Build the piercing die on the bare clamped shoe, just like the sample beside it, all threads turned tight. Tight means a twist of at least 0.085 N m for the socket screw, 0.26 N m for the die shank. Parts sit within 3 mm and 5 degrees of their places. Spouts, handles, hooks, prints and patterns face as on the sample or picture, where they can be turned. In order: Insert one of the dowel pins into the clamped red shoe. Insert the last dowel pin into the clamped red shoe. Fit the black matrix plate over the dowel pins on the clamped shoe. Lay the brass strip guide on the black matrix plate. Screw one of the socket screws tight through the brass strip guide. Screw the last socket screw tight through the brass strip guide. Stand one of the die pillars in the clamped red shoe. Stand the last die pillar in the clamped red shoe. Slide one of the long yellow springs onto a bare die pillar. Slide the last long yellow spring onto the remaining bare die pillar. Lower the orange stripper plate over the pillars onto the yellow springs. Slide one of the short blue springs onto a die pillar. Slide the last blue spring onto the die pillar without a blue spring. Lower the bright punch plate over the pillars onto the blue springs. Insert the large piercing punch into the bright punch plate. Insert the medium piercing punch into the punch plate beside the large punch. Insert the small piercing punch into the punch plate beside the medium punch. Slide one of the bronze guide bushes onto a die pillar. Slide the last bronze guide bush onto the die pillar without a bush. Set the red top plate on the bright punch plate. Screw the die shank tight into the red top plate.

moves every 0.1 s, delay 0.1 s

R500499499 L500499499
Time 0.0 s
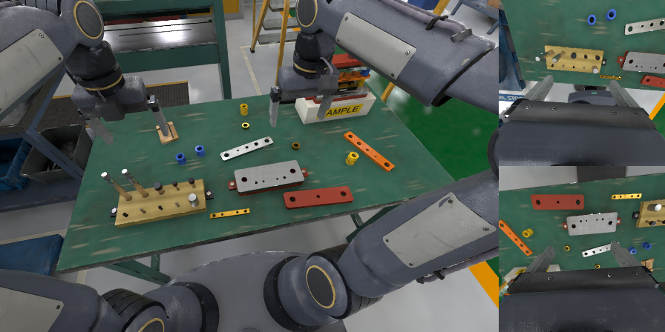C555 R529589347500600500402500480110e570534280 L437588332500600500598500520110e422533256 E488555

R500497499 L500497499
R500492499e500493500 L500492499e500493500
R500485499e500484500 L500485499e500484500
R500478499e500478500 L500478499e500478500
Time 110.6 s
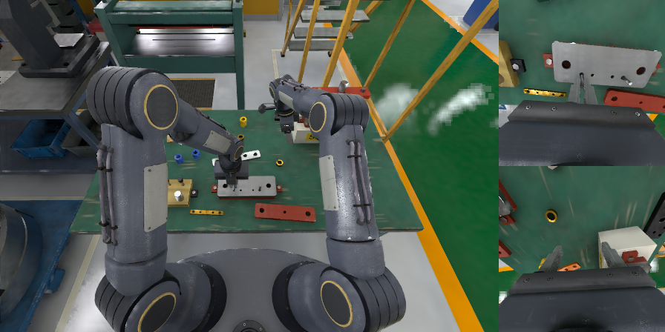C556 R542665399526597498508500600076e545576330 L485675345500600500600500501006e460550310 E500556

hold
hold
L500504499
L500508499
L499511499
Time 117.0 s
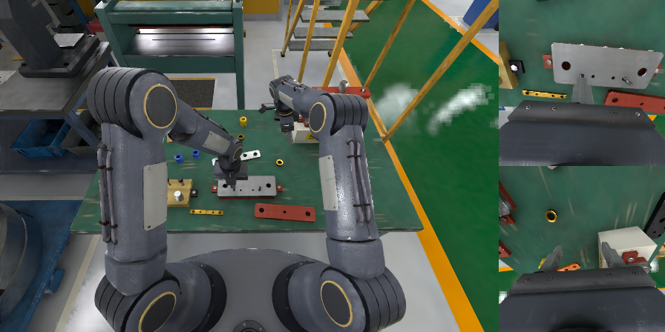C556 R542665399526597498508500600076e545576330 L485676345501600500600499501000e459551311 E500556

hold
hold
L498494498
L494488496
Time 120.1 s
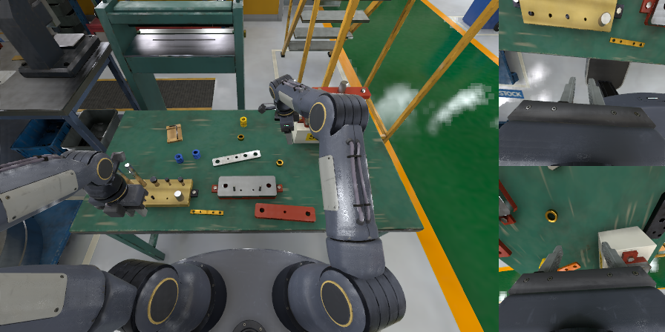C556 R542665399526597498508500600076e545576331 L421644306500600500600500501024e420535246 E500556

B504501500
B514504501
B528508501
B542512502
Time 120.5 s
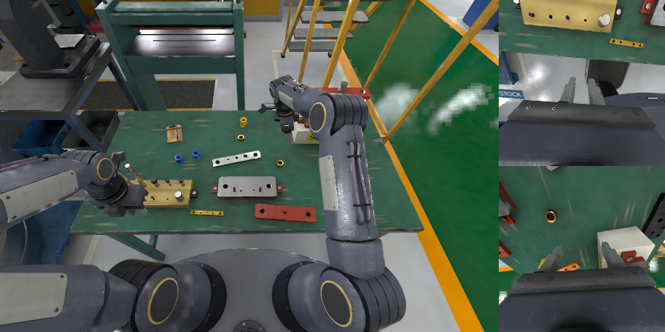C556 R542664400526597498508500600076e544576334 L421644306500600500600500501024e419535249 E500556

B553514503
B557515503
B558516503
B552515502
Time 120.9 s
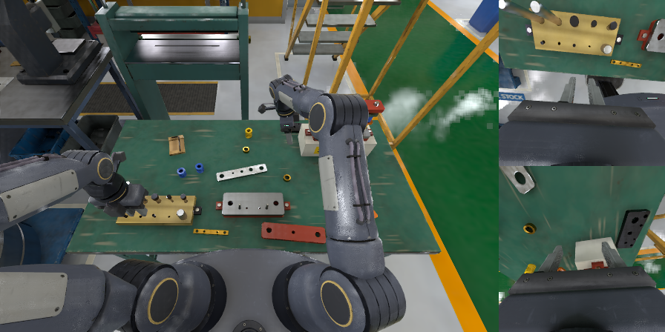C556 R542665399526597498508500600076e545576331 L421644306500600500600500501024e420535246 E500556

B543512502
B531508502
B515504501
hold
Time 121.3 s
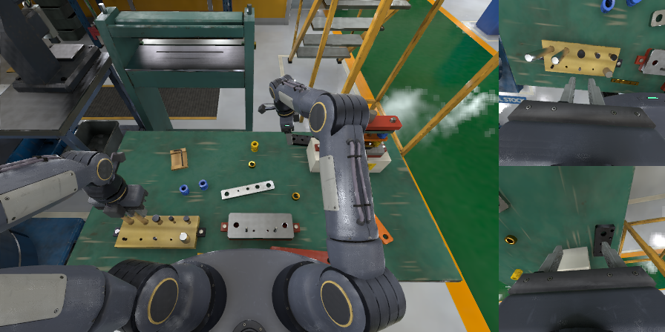C556 R543665398526596498508500600076e545575329 L422644305500600499600500501024e420535244 E500556

hold
hold
hold
hold
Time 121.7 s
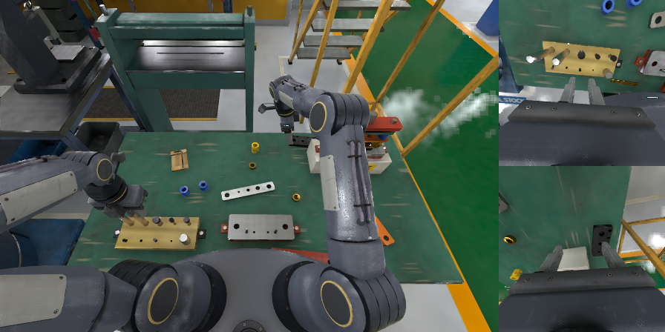C556 R542664399526597498508500600076e545576331 L421644306500600500600500501024e420535246 E500556

hold
hold
hold
hold
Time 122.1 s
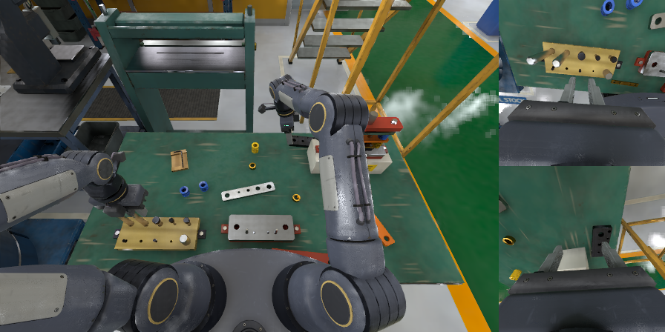C556 R542665399526597498508500600076e545576331 L421644306500600500600500501024e420535246 E500556

R506503502
R513508507500501500500
R523516514500502501500
R530521519500502501497
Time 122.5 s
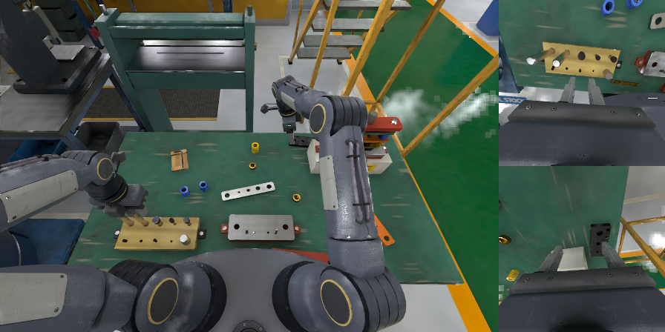C556 R546667401526597498509500600076e546578332 L421644306500600500600500501024e420535246 E500556

R536524521500502501500
R536524522501502501497
R528518516501502501500
R518512510
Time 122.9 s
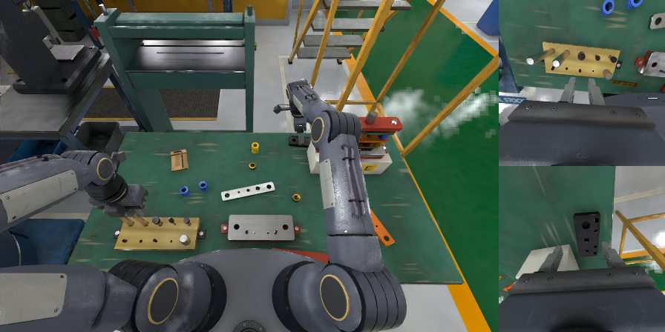C556 R559677410524597497512500599074e551593337 L421644306500600500600500501024e420535245 E500556

R508504505
hold
R500499499
hold
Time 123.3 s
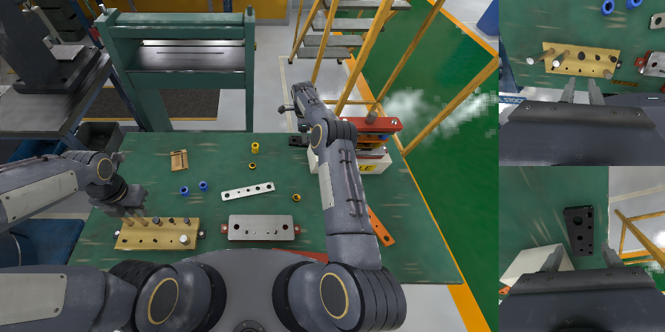C556 R562679412524597497513500599073e553600338 L421644306500600500600500501024e420535245 E500556

hold
hold
R500505499
R500512499
R500520498
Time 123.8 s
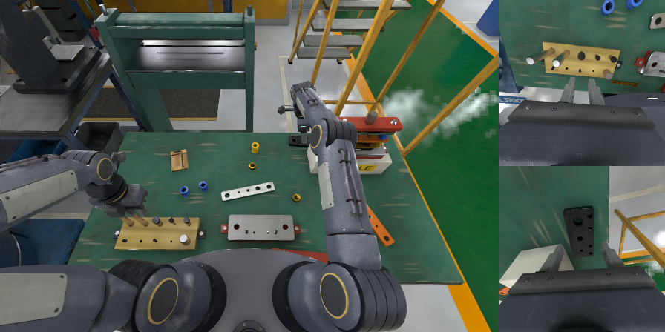C556 R562680412524597497513500599073e553601338 L421644306500600500600500501024e420535246 E500556

R500522499
R500520499
R500516498
R500507498
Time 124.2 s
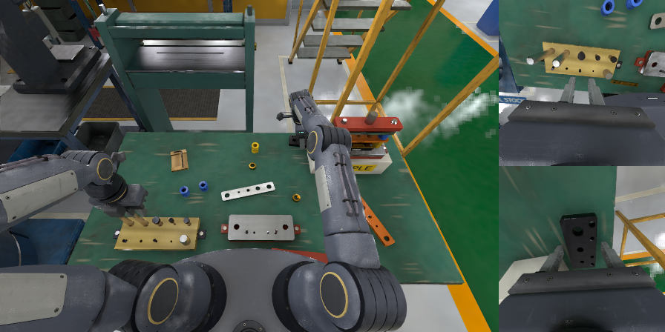C556 R562690412524597497513500599073e552608339 L421644306500600500600500501024e420535245 E500556

hold
R500499499
R500499499500500500460
R500499499500500500460
R501499499500500500460
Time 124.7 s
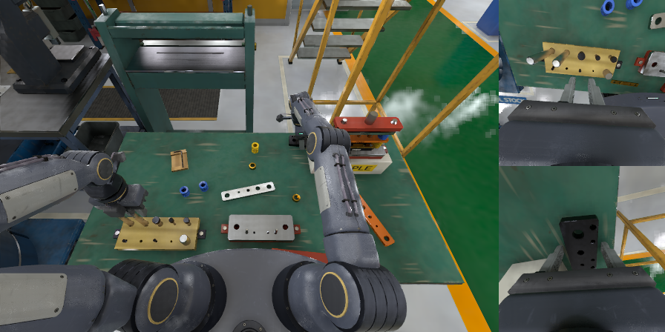C556 R562690412524597497513500599073e552609339 L421644306500600500600500501024e420535245 E500556

R501499499500500500460
R501500499500500500460
R501500499500500500490
R500500499500500500490
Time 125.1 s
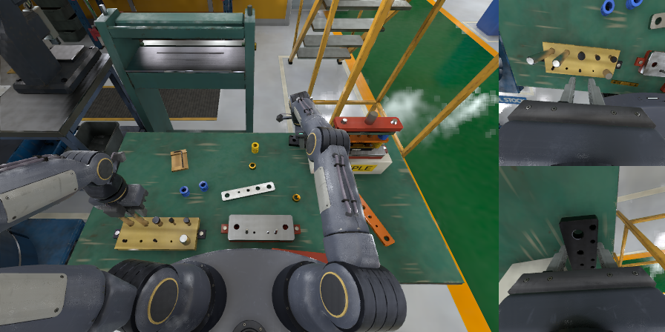C556 R562690412524597497513500599056e552609339 L421644306500600500600500501024e420535246 E500556

R500500499501500500490
hold
hold
hold
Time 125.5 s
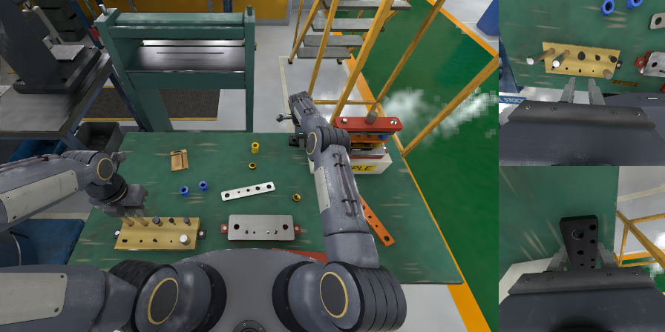C556 R562690412524597497513500599056e552609339 L421644306500600500600500501024e420535246 E500556

hold
hold
R498493498
R493486498500498500500
R478477497501491500500
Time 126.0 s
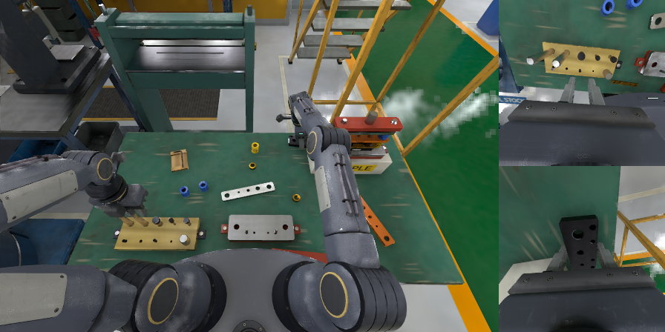C556 R561690411524597497512500599056e552608339 L421644306500600500600500501024e420535245 E500556

R464472493500484500500
R456470487500476500500
R460476483500471500500
R466481481501467500500
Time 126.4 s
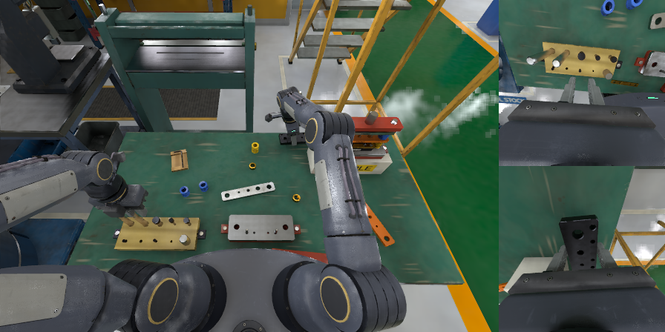C556 R547680408524597503486500599056e547593337 L421644305500600500600500501024e420535245 E500556

R473487479500466500500e502465487
R479490478500466500500e507470488
R481492478500466500500e508475489
R483493477500466500500e509477489
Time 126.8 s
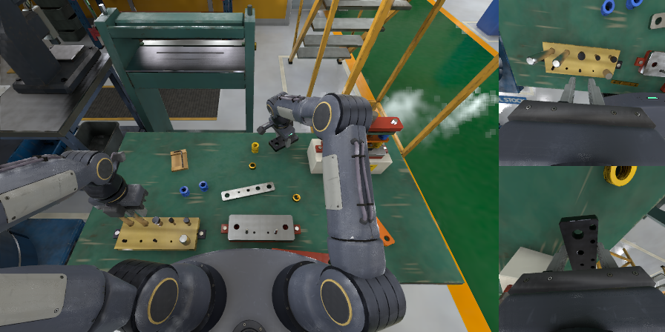C556 R536676400519597515441500581056e547577331 L421644306500600500600500501024e420535245 E500556

R483493477500467500500e510481490
R484494477500467500500
R483494477500465500500
R484494477500466499500
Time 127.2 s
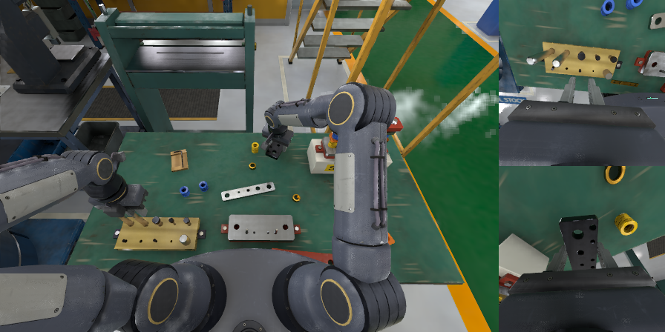C556 R528675390509597523407500537056e553566325 L421644306500600500600500501024e420535245 E500556

R484493477500467499500
R483494476500466500500
R483494476500466500500
R483494475500466500500
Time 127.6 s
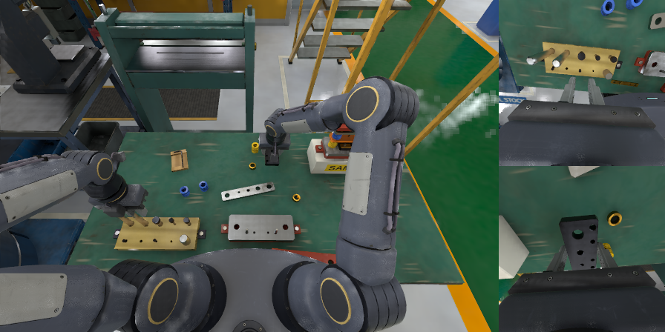C556 R522674382499597524400500495056e557563323 L421644306500600500600500501024e420535245 E500556

R483493475500466500500
R484494475500466500500e521502498
R484494476501467500500
R484495475500466501500
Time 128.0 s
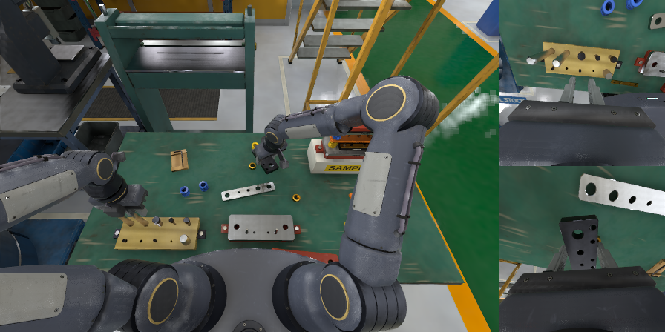C556 R514672371487597520417500444056e566563321 L421644306500600500600500501024e420535246 E500556

R483494475500466501500
R484494474500466500500
R484494474501466500500
R484494474500465500500
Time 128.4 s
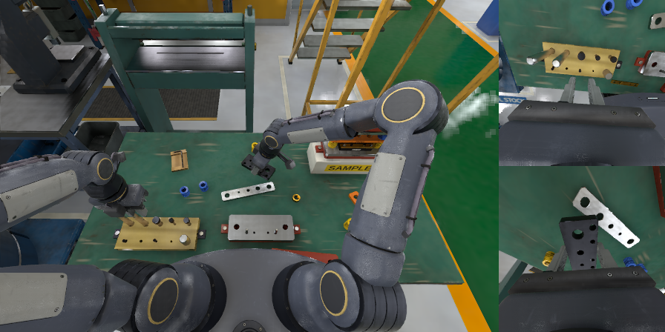C556 R508671362480597512448500414056e571564321 L421644306500600500600500501024e420535246 E500556

R485494475500467500500
R487495478500471501500
R490496481500477501500
R494496488500486500500
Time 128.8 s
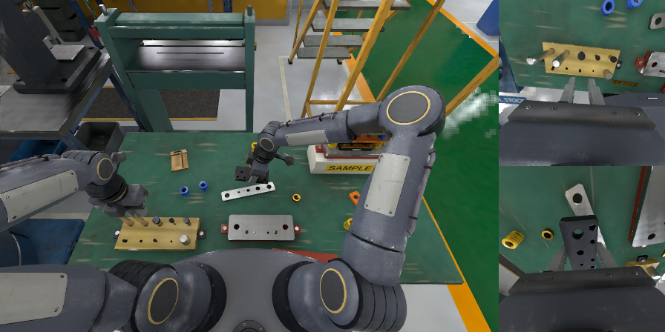C556 R502670352476597502491500400056e574568322 L421644306500600500600500501024e420535246 E500556

hold
hold
R501497499500500501500
hold
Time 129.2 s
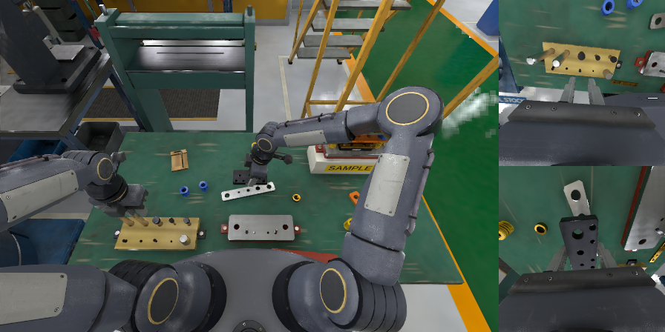C556 R501669351476597500499500400056e574569323 L421644306500600500600500501024e420535246 E500556

hold
B499500500
B492498500
B479495500
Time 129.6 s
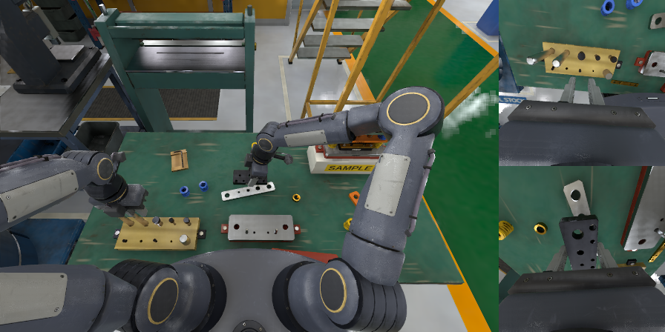C556 R501670350476597500499500400056e575569322 L421644305500600500600500501024e420535245 E500556

B464492499
B451489499
B443487499
B441486499
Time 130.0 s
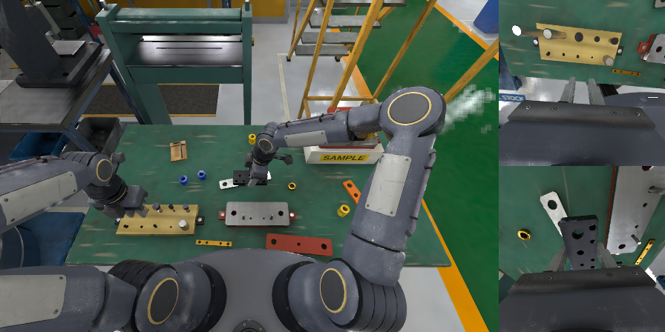C556 R501669350476597500499500400056e574569325 L421644305500600500600500501024e419535247 E500556

B443487498
R500499502 B448489498
B458491499
B473494500
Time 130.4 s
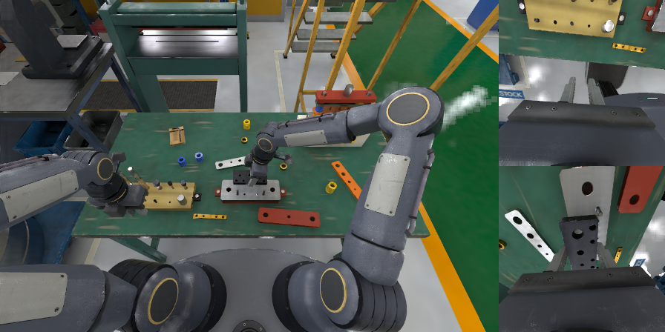C556 R501669351476597500499500400056e574569326 L421644306500600500600500501024e419535249 E500556

B488497500
hold
hold
hold
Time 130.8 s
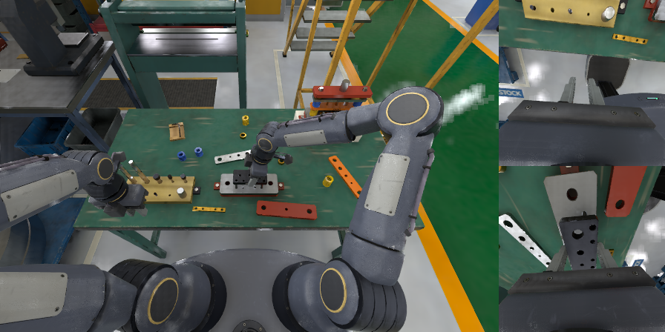C556 R501670351476597500499500400056e575569323 L421644306500600500600500501024e420535246 E500556

hold
hold
hold
hold
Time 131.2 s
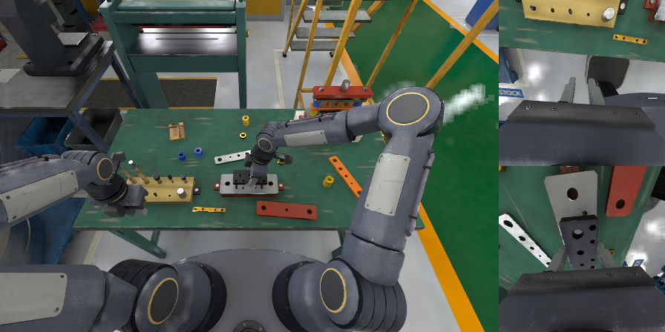C556 R501669351476597500499500400056e575569323 L421644306500600500600500501024e420535246 E500556

R501493499
R500490499
R500494501
R499503503500499500500
R499510504
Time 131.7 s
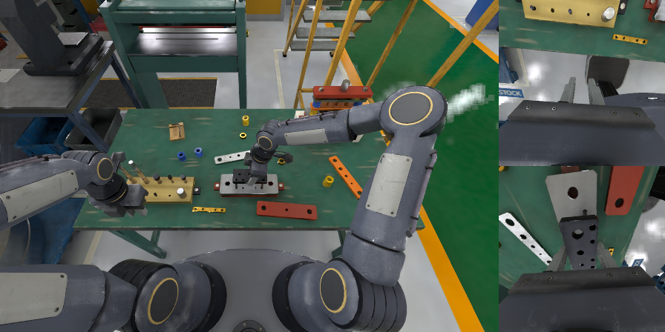C556 R501668351476597500499500400056e574569323 L421644306500600500600500501024e420535246 E500556

R499510503
R500505501
R500500500
hold
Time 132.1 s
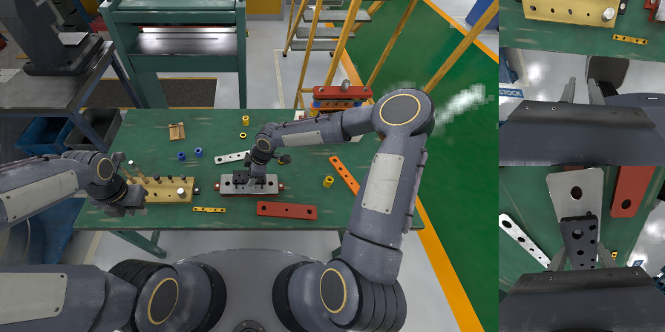C556 R500672352476597500500500400056e573572325 L421644306500600500600500501024e420535246 E500556

hold
R501501499
R502506499
R502509499
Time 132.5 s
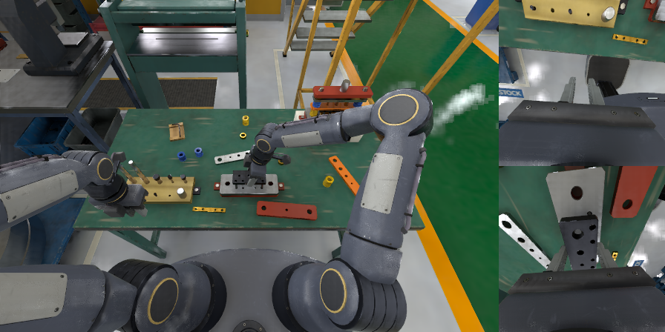C556 R500674353476597500500500400056e573572325 L421644306500600500600500501024e420535246 E500556

R501509499
R501509498
R501509498
R501505498
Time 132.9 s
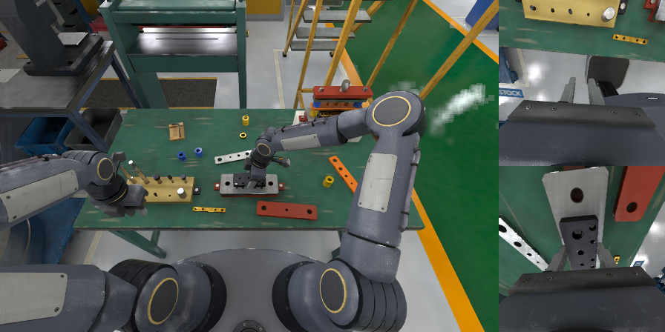C556 R500678353475597500500500400056e572575327 L421644306500600500600500501024e420535246 E500556

hold
hold
R501499499501500500500
R501500499501500500511
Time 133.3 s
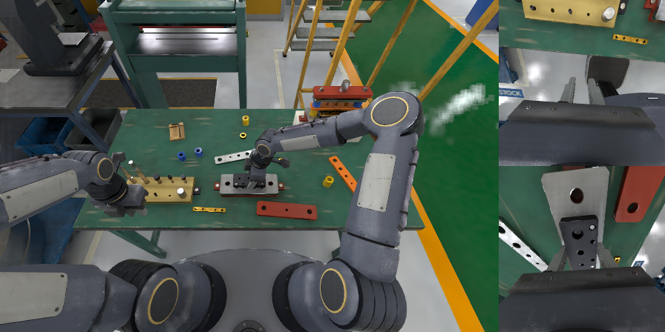C556 R500679353475597500500500400056e572575327 L421644306500600500600500501024e420535246 E500556

hold
hold
hold
R501498499
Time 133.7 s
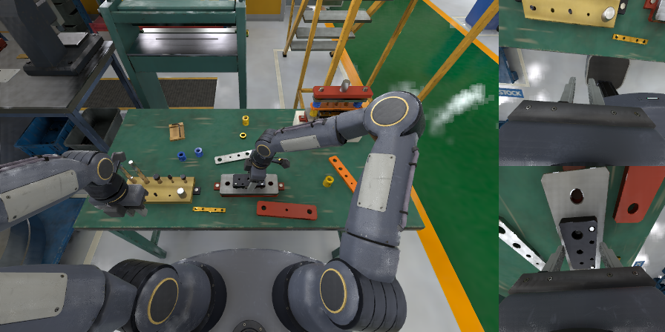C556 R500679353476597500500500400067e572575327 L421644306500600500600500501024e420535246 E500556

R500492499
R501486498
R503484497500500498500
R508488496500500495500
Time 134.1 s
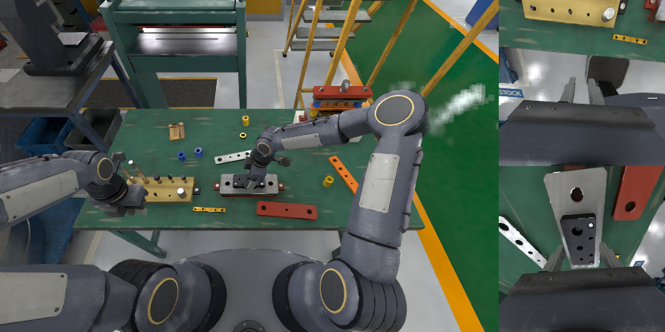C556 R501675352476597500500500400067e573573326 L421644306500600500600500501024e420535246 E500556

R517494492500500490500
R526500489500500485500
R527502488500500485500
R521501491500500488500
